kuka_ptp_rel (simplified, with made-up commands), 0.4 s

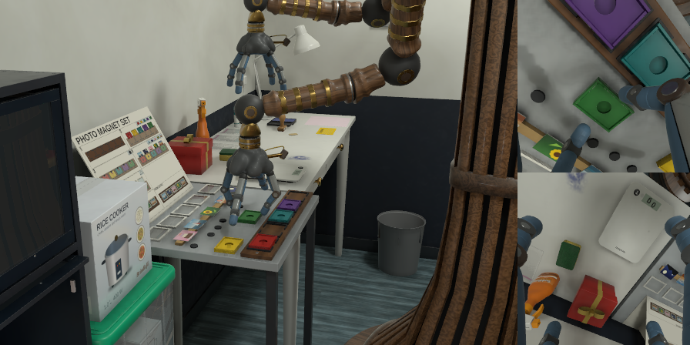R joints 34 52 -73 83 50 -99 -51, 744 -177 302, 0 0 -100, 0 100 0, 195, tips 0 -110 179, 109 0 179, 0 109 179, -109 0 179. L joints -78 33 117 94 -30 -79 -23, 496 249 33, 0 0 -100, -97 -25 0, 60, tips 0 40 178, 145 0 159, 0 -40 179, -146 0 158. Torso joints 597. Base. Camera -343 1548 631, 50 -81 -30, -85 -53 0

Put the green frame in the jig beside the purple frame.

L: PTP_REL {A1 0.29, A2 -0.28, A3 -0.04, A4 -0.82, A5 0.17, A6 0.56, A7 0.11}
L: GRIP(60.4)
